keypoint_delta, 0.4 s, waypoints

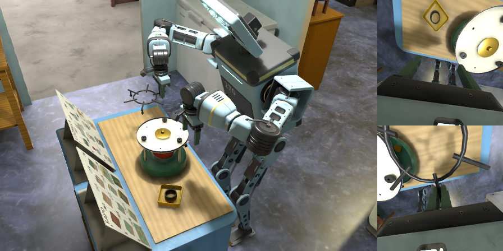R -111 1002 1435, 0 100 0, -45 0 89, 7. L 29 951 1079, -1 100 0, -46 0 89, 90. Base. Camera 1247, 1 64 77, 100 -2 0

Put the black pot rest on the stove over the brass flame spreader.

R543484412497501506503501493 L536486461501501501501501501 B500500500
